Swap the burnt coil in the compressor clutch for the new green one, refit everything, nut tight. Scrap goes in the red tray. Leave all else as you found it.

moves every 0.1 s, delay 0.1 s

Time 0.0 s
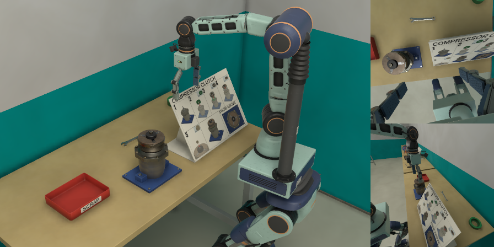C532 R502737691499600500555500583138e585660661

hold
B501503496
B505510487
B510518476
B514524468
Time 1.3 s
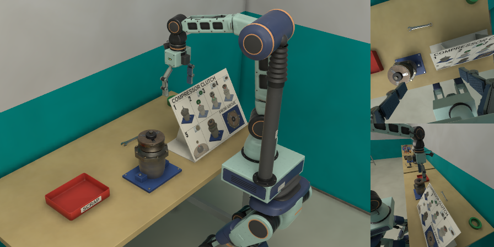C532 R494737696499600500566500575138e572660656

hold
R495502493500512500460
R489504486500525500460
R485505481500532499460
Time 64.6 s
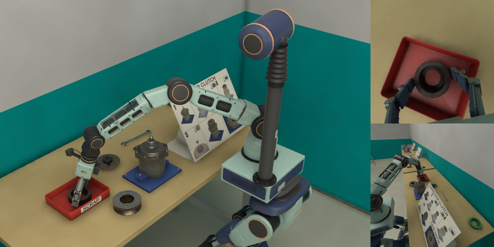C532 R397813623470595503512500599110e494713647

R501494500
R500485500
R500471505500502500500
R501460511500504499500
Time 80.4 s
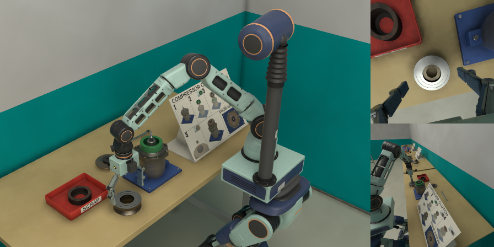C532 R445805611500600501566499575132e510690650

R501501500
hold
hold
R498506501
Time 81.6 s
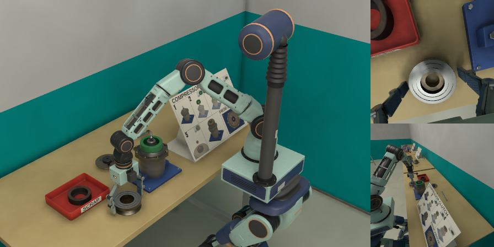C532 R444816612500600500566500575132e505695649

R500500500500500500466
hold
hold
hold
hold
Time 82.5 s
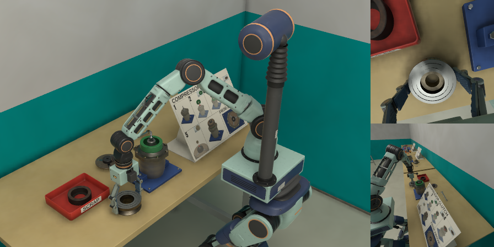C532 R444816612500600500566500575111e505695649

R500477500
R499459500
R499444500
R500440502
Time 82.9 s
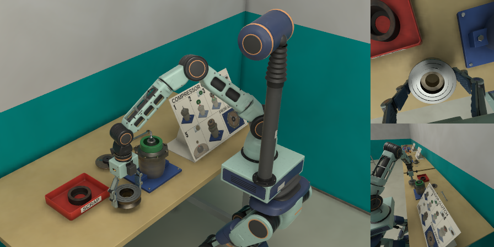C532 R444805612500600500566500575111e508691650

R502441505
R504444509e520482509
R505444512
R507447518
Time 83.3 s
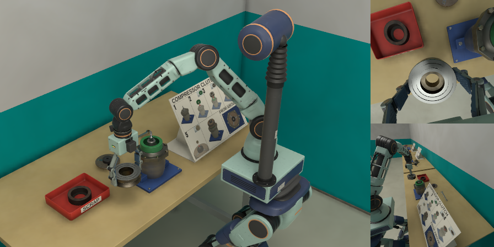C532 R446781615500600500566500575111e517682653

R509450523
R513457531
R516463537
R518472542
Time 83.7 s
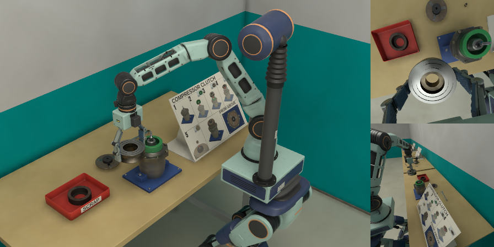C532 R450762626500600500566501575111e529674657

R520479546
R521488548
R521493549
R521499547
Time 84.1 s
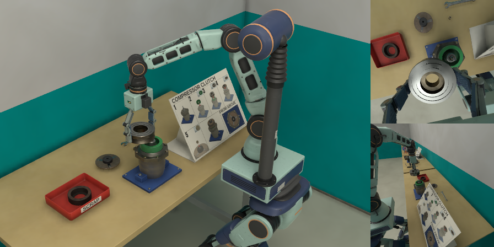C532 R459756647500600500566501575111e542667661

R519503542
R514507530
R507508515
R503505505
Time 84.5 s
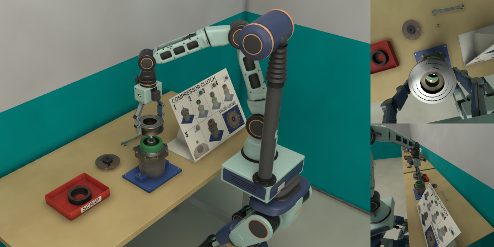C532 R466759662500600500566500575111e550665663

hold
hold
hold
R500507500
R500517500
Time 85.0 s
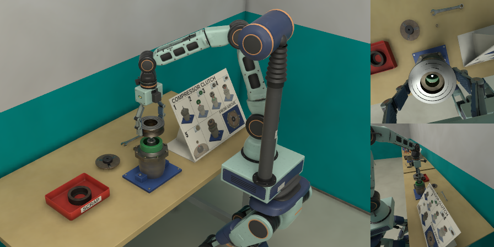C532 R466761663500600500566500575111e550665663

R501521500
R501518499
R501514499
R500511500
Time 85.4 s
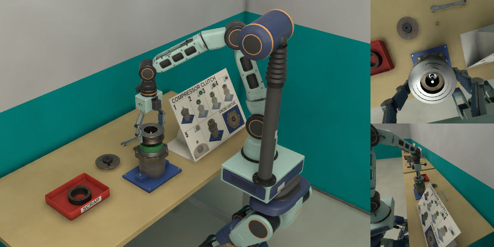C532 R466770663500600500566500575111e547666665

R500508500
R501509500
R501509500
R501507500
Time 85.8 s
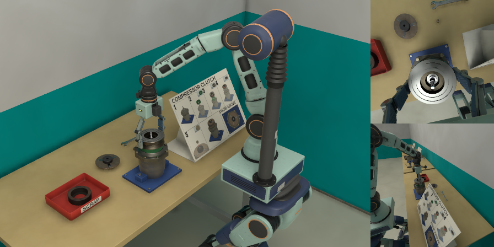C532 R466776663500600500566500575111e544667666

R501502500
hold
hold
R500497500
hold
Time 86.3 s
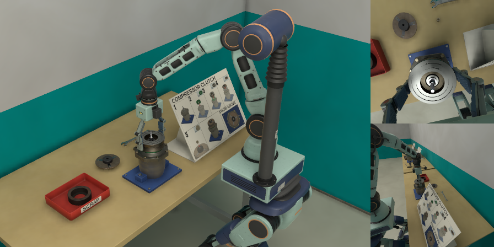C532 R466778663500600500566500575111e544667666

hold
hold
R500496500
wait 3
R501500500500500500521
hold
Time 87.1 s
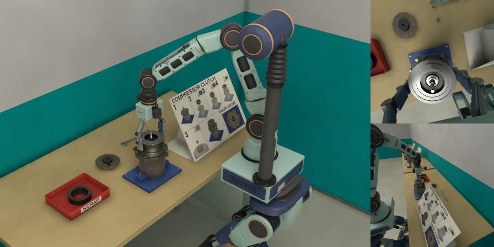C532 R466778663500600500566500575111e544667666

R501500500
hold
hold
hold
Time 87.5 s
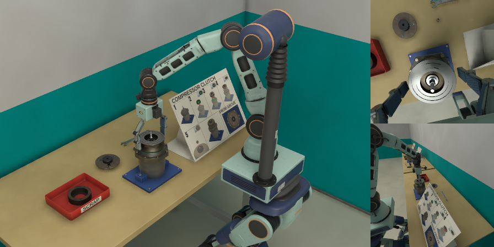C532 R466778663500600500566500575132e544667666

R500498500
R500490500
R500479500
R500463500
R496454501
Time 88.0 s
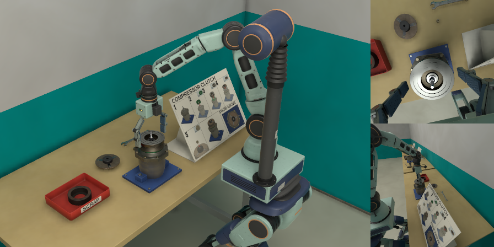C532 R466773663500600500566500575132e546666665

R481457507
R466470513500500500460
R454486518500500499460
R449498520500500499460
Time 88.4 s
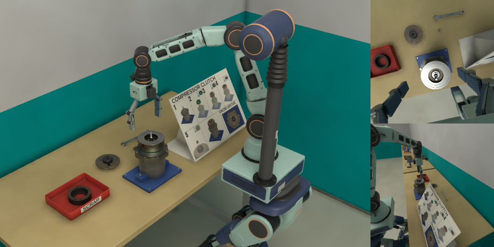C532 R459756666499600500566500575132e545667666

R448507521500500500460
R449514520500500501460
R453524518500500501460
R457535516
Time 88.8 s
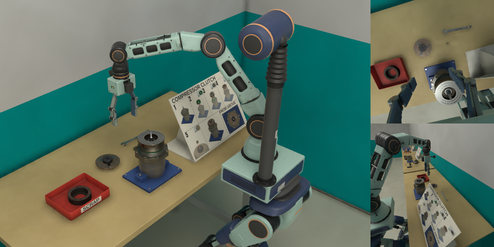C532 R437757675501600500566500575087e524680672

R465544513
R473550510
R481554508
R486555506
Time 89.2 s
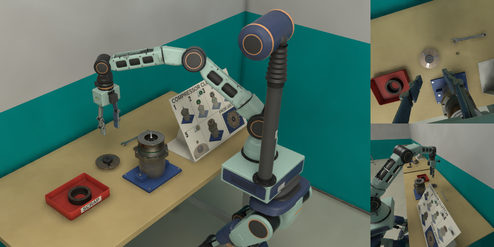C532 R422774680501600499566500575062e508696675

R491555503
R495553502
R498540501e493514506
R500526500e496509505
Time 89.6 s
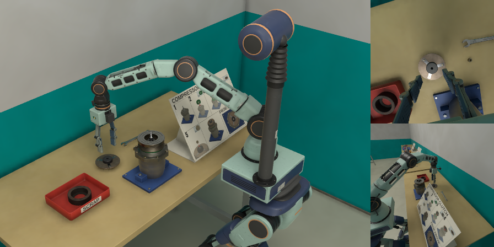C532 R417797682501600500566500575062e502706677

R500512500
R500504500
hold
hold
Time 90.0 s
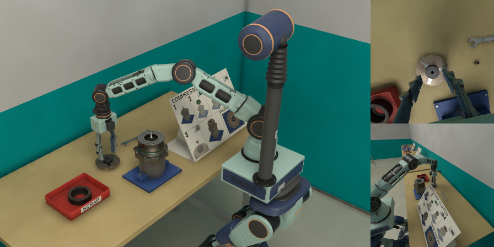C532 R417804682500600500566500575062e501709678

R499508502
R498516504
R498519503
R499515501
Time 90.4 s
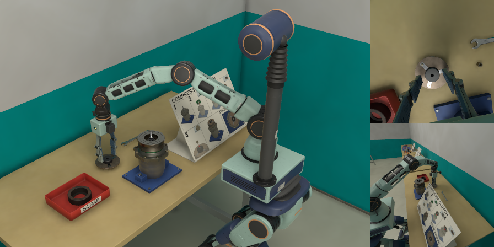C532 R416809683500600500566500575062e500711679

R500509500
hold
R500500500
R500500500500500500470
hold
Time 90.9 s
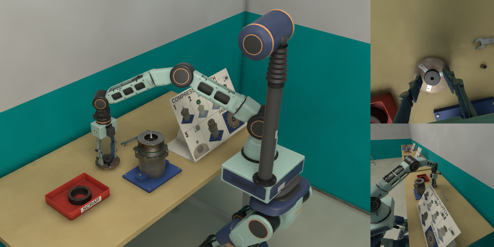C532 R416812683500600500566500575062e499713679

hold
hold
hold
hold
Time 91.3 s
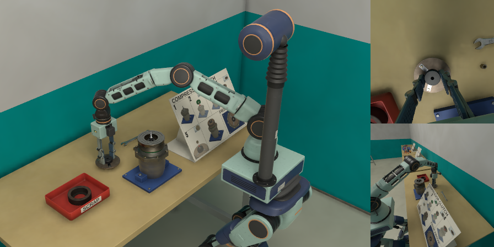C532 R416812683500600500566500575043e499712679

hold
hold
R500490500
R500478500
R499461500
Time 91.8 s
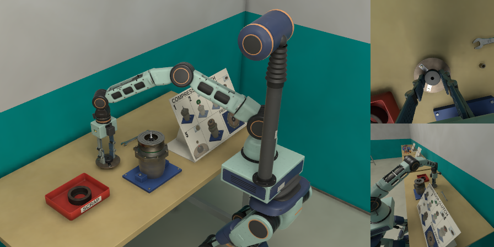C532 R417809683500600500566500575043e499712679

R500450500
R502445499
R504446498
R508447497
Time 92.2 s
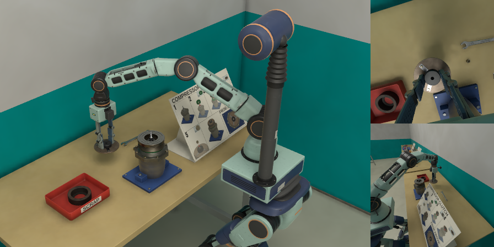C532 R417789683500600500566501575043e503704677

R511448495
R517449493
R522452491
R529457489e528469498
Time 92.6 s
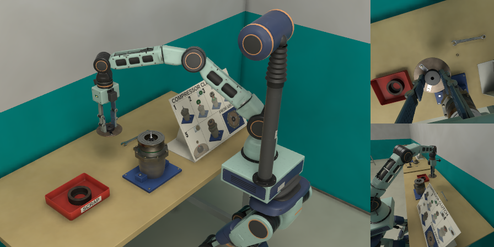C532 R423767681499600500566501575043e510694675

R535464486
R542473483
R545481481
R548489481
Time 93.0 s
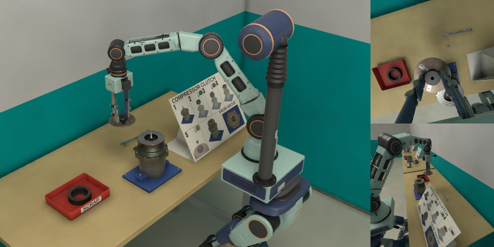C532 R439753674499600500566501575043e525679673

R548495481
R547501481
R542505482
R530509488
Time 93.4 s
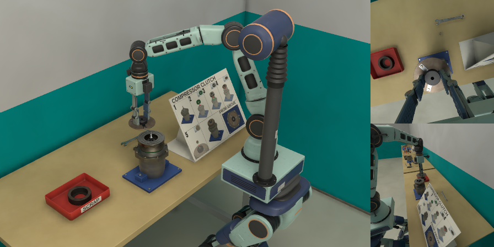C532 R460753665499600500566501575043e544667666

R516511494
R505508498
hold
hold
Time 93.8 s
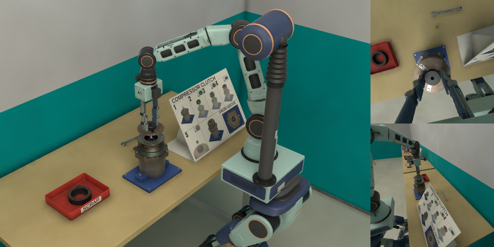C532 R466757663500600500566500575043e551664663

hold
R501504500
R501509500
R501510500
R500509500
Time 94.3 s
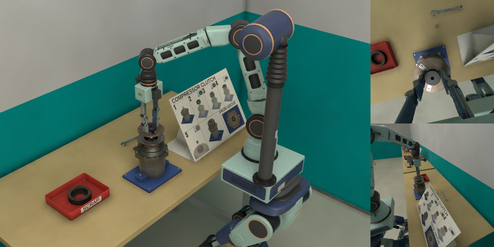C532 R466759663500600500566500575043e550665663

R500508500
R500508500
R501508500
R500509500
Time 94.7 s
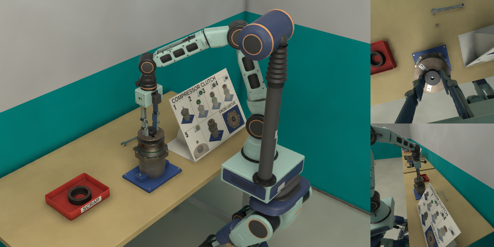C532 R466763663500600500566500575043e549665664

R500509500
R500508500
hold
hold
